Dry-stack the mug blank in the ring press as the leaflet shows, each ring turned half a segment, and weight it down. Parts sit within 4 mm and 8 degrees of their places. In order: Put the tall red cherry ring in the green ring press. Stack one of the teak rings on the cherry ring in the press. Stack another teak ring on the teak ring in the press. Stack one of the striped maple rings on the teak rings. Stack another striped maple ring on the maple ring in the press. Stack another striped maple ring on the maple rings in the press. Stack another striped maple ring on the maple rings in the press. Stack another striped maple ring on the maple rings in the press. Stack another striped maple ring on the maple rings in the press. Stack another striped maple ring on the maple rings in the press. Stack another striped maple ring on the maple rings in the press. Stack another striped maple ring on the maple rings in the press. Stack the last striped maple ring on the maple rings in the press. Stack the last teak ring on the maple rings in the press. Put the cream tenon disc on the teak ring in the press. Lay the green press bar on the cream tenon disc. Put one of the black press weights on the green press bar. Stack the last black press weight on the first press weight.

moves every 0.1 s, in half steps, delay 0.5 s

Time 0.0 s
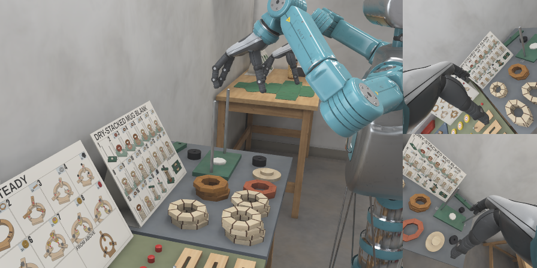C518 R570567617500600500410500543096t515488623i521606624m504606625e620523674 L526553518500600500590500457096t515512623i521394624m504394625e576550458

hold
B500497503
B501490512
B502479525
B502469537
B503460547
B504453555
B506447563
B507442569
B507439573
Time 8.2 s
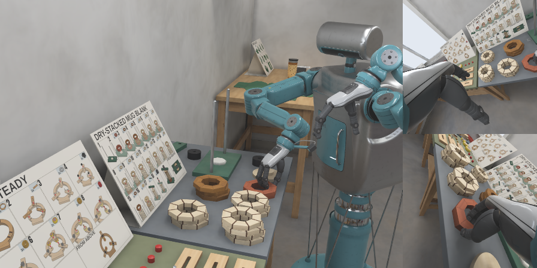C518 R565655592500600500412500452019t515529624i521563625m504563625e558601672 L594584527500600500597500525096t515512623i521394624m504394625e679570516

R465468559500524500500t502524491i500484494m500491496
R459468569500530500500
R456474570500534500500
R458480567502536501500e485472539
R459484563503536499500e485460535
R457484562502536501500e487458536
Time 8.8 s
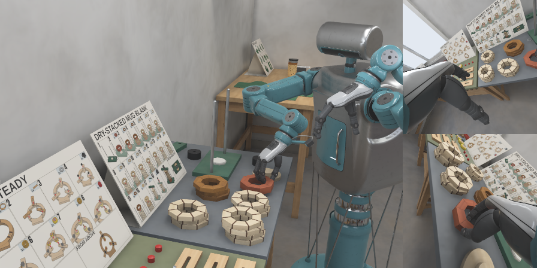C518 R563651596500600500411500455018t515530624i520563625m504563625e556599676 L594584527500600500597500525096t515512623i521394624m504394625e679570516

R457488564500536500500e490472542
R454492565500536500500e493472541
R450500563502534501500e493474541
R446504564502532501500e496486540
R451508557500526500500e498498540
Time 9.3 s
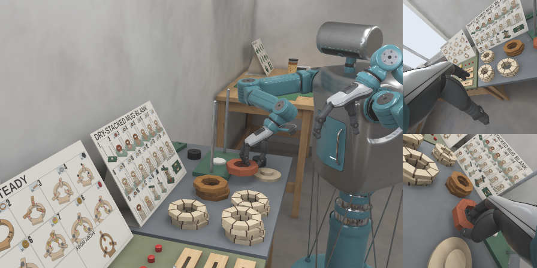C518 R551644615500600500401500486018t515530624i520563625m504563625e551592688 L594584527500600500597500526096t515512623i521394624m504394625e679570516

R460510546500520500500
R471510531500512500500t502523492
R485506515502506501500
R495502507
R499500502
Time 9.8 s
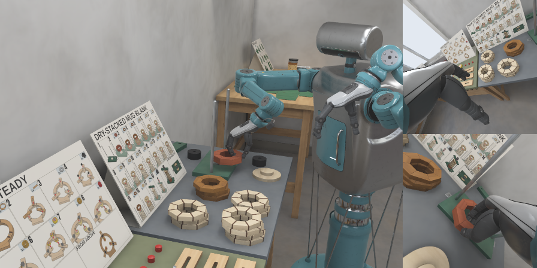C518 R539643632500600500402500518018t515530624i520563625m504563625e549586699 L594584527500600500597500525096t515512623i521394624m504394625e679570516

hold
hold
R498502499500498500500
R496504498500496500500
R497510501500496500500
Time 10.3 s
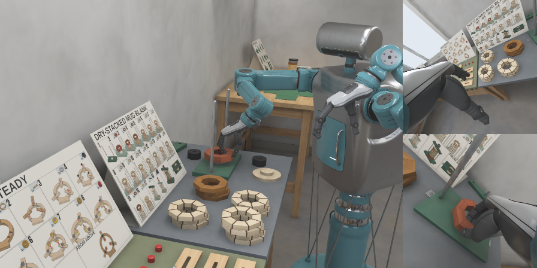C518 R532645640500600500404500528018t515530624i520563625m504563625e549587705 L594584527500600500597500526096t515512623i521394624m504394625e679570516

R499514502
R500514500
R500514500
R500512500
hold
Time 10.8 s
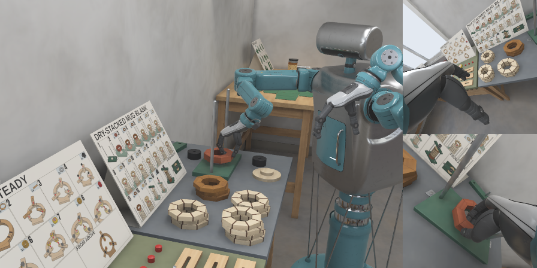C518 R532645640500600500404500527018t515530624i520563625m504563625e549587705 L594584527500600500597500525096t515512623i521394624m504394625e679570516

R500502500
hold
hold
hold
R500502500t500512497i500492498m501495499
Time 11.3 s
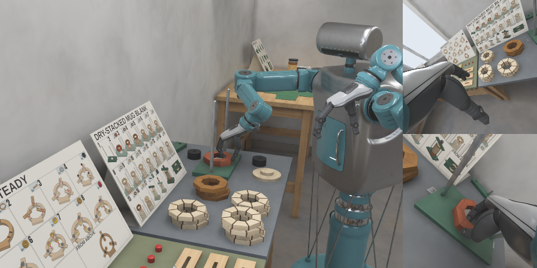C518 R531649640500600500403500526018t515530624i520563625m504563625e549589705 L594584527500600500597500525096t515512623i521394624m504394625e679570516

R500504500t501500500i500499500m500499500
R500506500t500499500i500501500m500501500
Rt500499500i500502500m500502500
Rt500499500i500502500m500503500
Rt500498500i500503500m500503500
Rt500492500i500508500m500509500
Rt500491500i500509500m500509500
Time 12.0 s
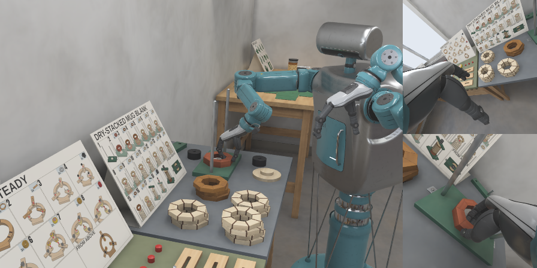C518 R531650640500600500403500526021t515528624i521564625m504564626e549589705 L594584527500600500597500526096t515512623i521394624m504394625e679570516

Rt500494500
hold
hold
R502480496
R504460491500496500500
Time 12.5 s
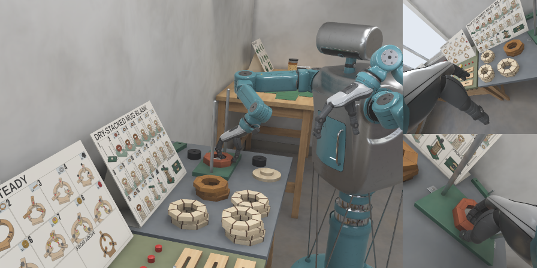C518 R531650640500600500403500526033t515522624i521570625m504571625e549589705 L594584527500600500597500526096t515512623i521394624m504394625e679570516

R512454464500486500500
R522462435500476500500
R522472420500470500500
R517480418500466500500
R509488419500466500500
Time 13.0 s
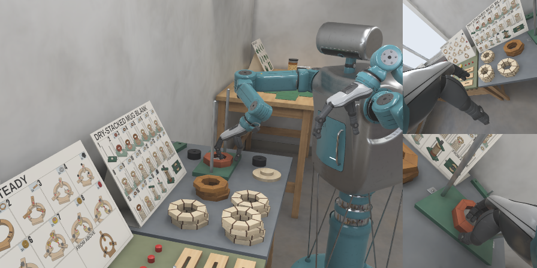C518 R532648639500600500403500526042t515518624i521575625m504575625e549589705 L594584527500600500597500525096t515512623i521394624m504394625e679570516

R503494423498464499500
R497498427498464499500
R490500428497464501500
R480504426499464502500
R470508428499466502500
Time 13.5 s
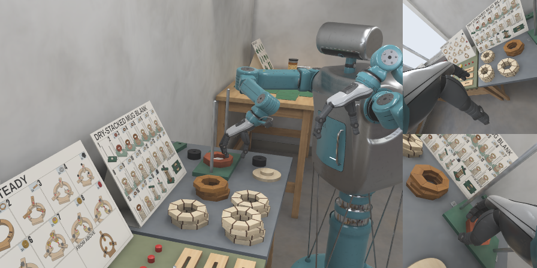C518 R536640624500600500400500504042t515518624i521575625m504575625e550583695 L594584527500600500597500526096t515512623i521394624m504394625e679570516

R460512432498468499500
R453514438498470499500
R457514448497476501500e514528467
R466512463497484501500e512534473
R478512480499492502500e510526482
